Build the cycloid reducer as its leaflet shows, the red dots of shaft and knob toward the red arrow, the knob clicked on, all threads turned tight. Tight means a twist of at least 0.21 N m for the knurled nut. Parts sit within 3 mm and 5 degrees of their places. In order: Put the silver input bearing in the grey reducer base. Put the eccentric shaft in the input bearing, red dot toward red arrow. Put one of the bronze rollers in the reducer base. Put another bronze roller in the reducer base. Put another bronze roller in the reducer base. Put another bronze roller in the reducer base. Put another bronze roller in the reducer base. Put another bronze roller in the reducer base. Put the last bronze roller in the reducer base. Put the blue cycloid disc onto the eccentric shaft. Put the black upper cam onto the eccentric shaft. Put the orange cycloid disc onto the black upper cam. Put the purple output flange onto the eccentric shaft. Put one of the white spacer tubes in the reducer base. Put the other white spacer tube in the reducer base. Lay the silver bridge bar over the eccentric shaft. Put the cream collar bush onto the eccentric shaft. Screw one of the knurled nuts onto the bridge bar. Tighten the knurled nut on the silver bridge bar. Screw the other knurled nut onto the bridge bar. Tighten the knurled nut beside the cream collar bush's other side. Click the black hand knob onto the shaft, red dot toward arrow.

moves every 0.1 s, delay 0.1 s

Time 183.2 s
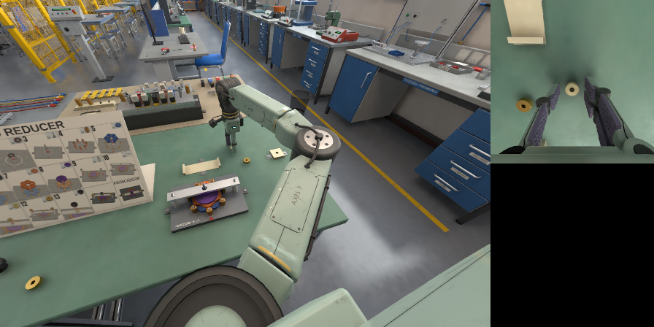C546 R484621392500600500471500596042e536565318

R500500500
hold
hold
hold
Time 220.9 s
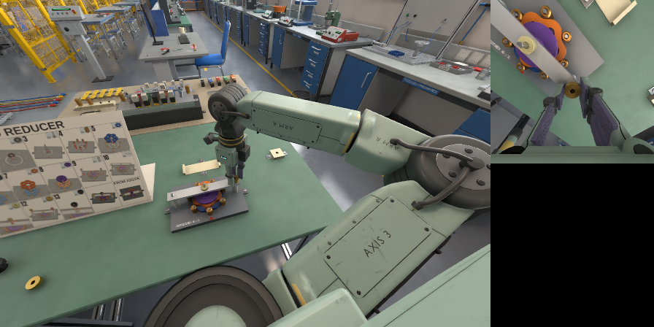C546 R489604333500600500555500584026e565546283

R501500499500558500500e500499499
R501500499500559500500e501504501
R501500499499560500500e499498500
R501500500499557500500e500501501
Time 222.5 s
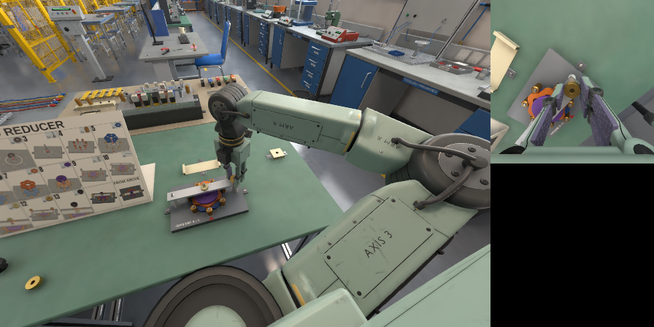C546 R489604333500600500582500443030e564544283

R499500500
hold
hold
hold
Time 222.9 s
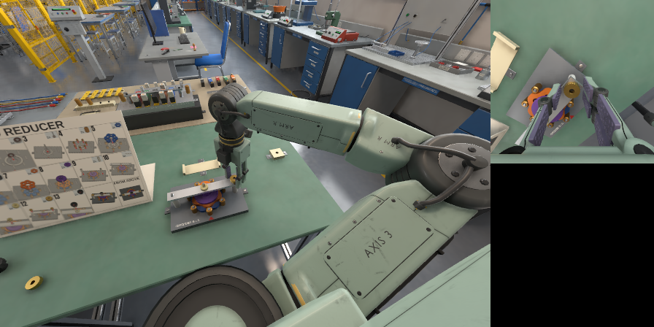C546 R489604333500600500582500443038e564545283

R500489499
R497479498500499500508
R483478491500497500500e493499511
R468483483500493500500e488507524
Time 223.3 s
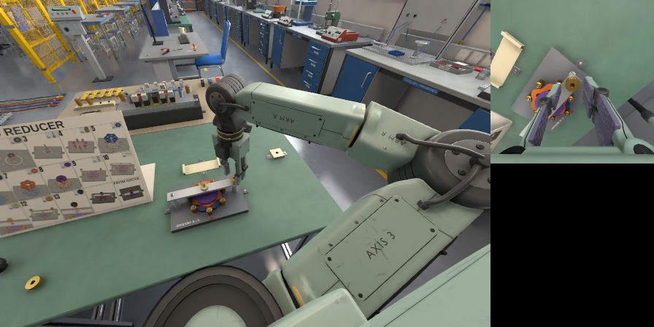C546 R488598332500600500583500444042e564543282

R459491478500486500500e483504528
R456499475500479500500e477500530
R455502474500472500500
R453503474499466500500
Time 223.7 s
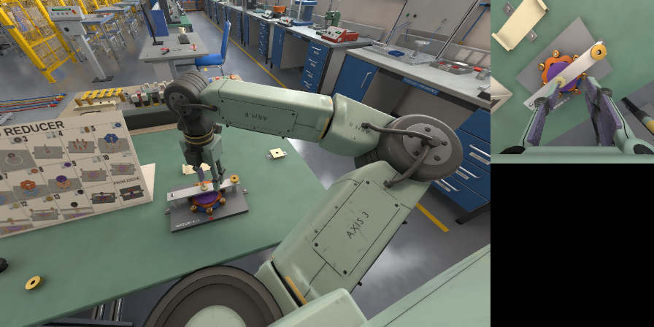C546 R469595322500600501595500467046e557544293

R454503476499462500500
R454503475500458500500
R455503475500455500500
R457503476499454501500
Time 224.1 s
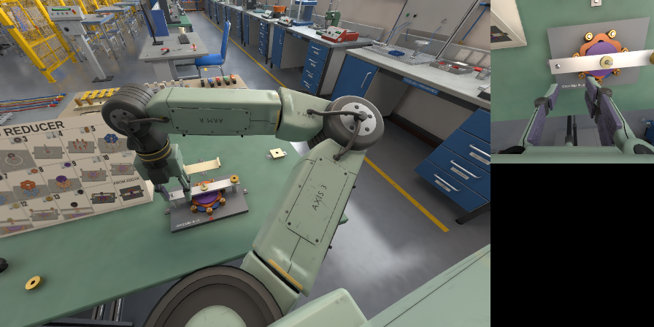C546 R449596311501600501596499528046e541544309

R458503477499453501500
R459502477500452501500e452505522
R460502478500453501500
R460502478500453500500
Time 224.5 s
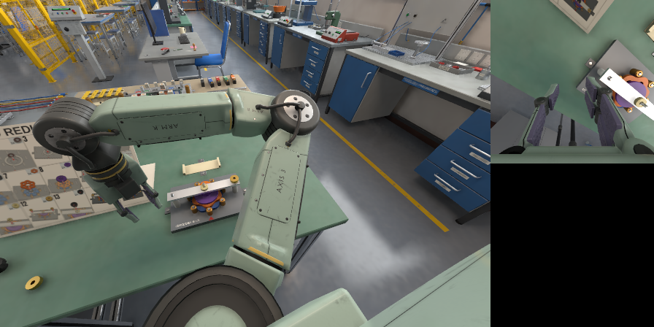C546 R430598301501600500554499584046e520547322

R459503478500452500500
R459503478499453501500
R459502477499453501500
R457502476500453501500
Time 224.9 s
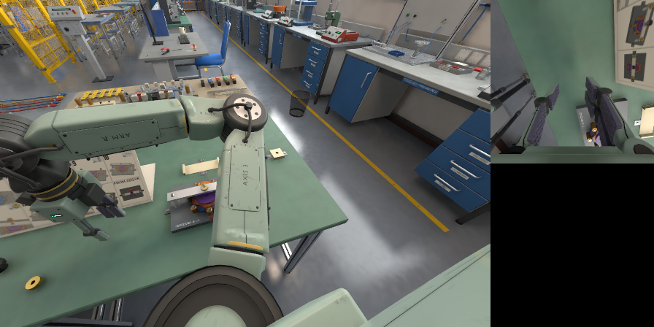C546 R412599291501600500484500599046e496551328

R455503475500454501500
R455503475500457500500e447503492
R454503475500460501500
R454504476500465501500
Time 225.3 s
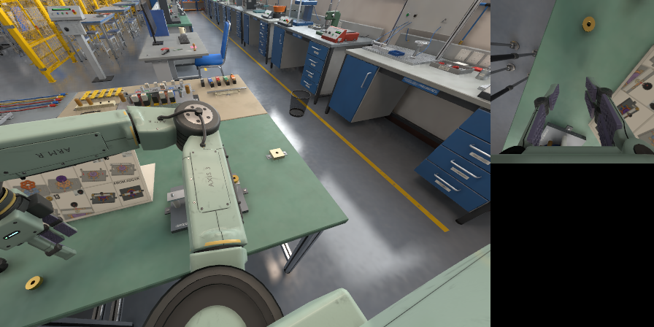C546 R392600280501600500425501566046e470555327

R455509476500471501500
R457515476500477501500
R466522482500485501500
R476528487500492501500
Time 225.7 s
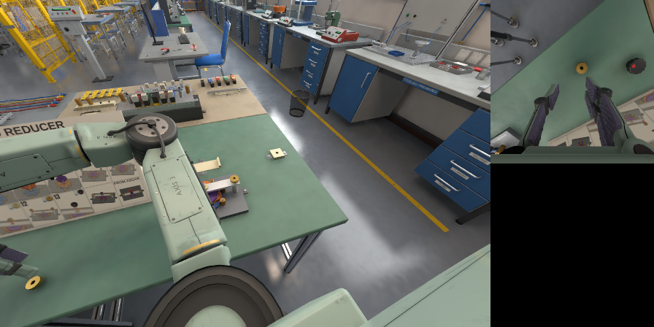C546 R373605270501600500405501530046e449558319

R486526494500497501500
R495518498
R499509500
R500503501
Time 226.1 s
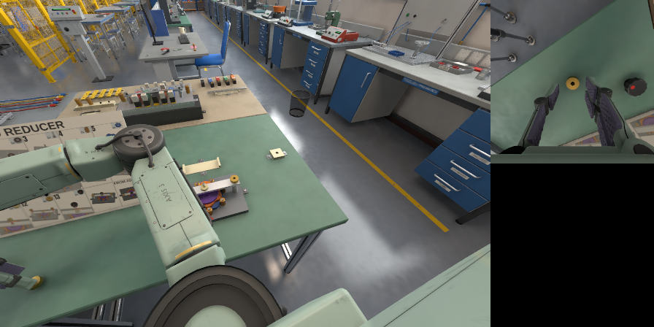C546 R368615267501600500403501525046e442563316

hold
hold
R500508500500500501500
R500516500
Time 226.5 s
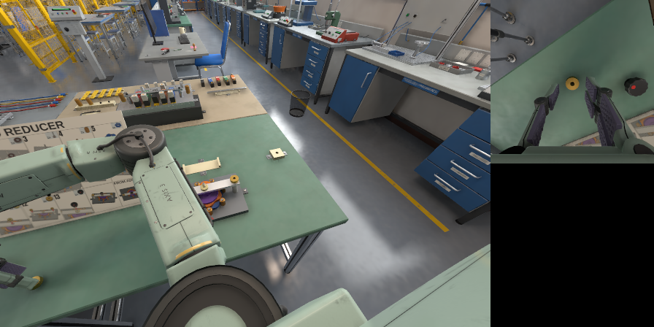C546 R367615267500600500403500525046e442563317

R500518501
R500515501
R500508500
R500502500
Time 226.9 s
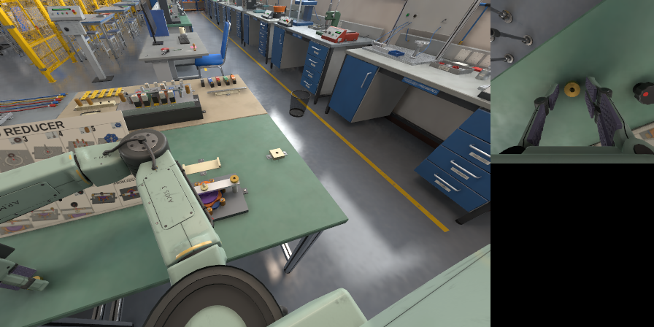C546 R368622267500600500403500525046e443566317

hold
R500500500500500500471
hold
hold
hold
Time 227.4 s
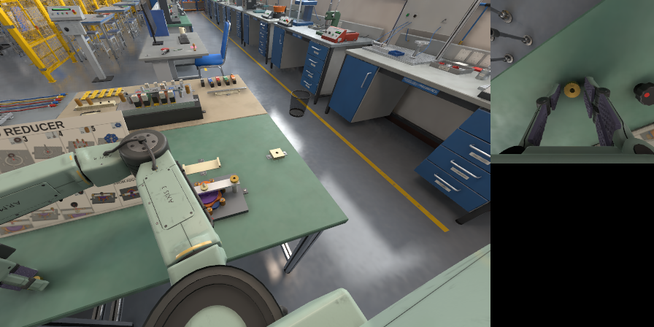C546 R368623267500600500403500525038e443567317

hold
hold
hold
hold
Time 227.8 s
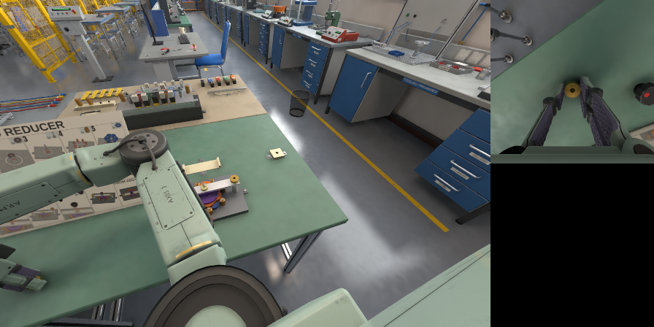C546 R368623267500600500403500525026e443567317

hold
hold
R502490502
R507479505500499500500
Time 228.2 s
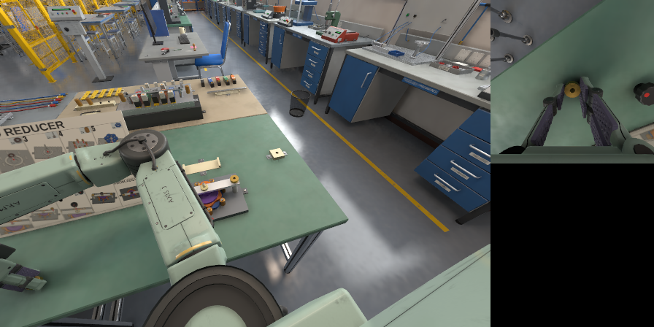C546 R368622267500600500403500525026e443567317

R518473512500494500500
R529473520500489500500
R537479527500483499500
R542485530500477499500
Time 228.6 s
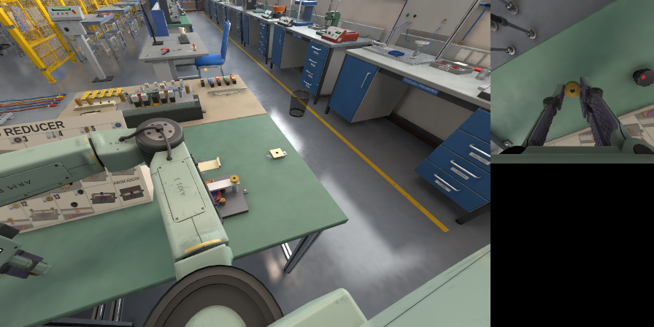C546 R377611274499600500401499513026e451562321

R543488530500471499500e550492516
R544489531500467499500e552492513
R543489530500464499500e554489509
R543490531500462499500e552492505
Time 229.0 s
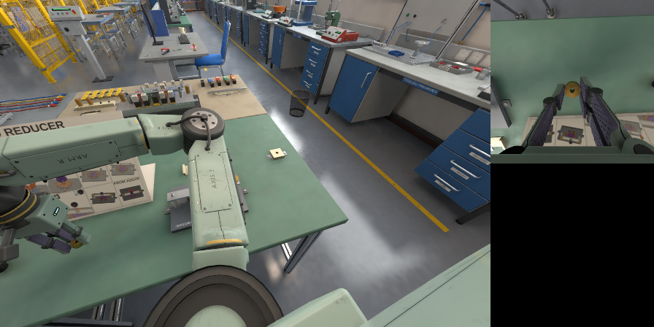C546 R396605287499600500405499468026e473560328

R543490530501463499500e553491501
R543490530500463499500e554492498
R543489530500465499500e554489493
R544489531500467499500e553495491
